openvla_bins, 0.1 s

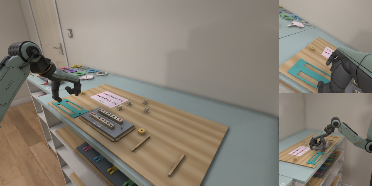R -336 18 694, -10 86 50, 64 -33 70, 41, tips 20 15 143, 20 97 143, 8 52 89, -13 48 80. Base. Camera 1220, -1 -92 -40

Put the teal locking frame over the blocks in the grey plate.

126 134 132 128 127 128 92 128 128 128 128 128 128 128 128 128 128 128 128 128 128 128
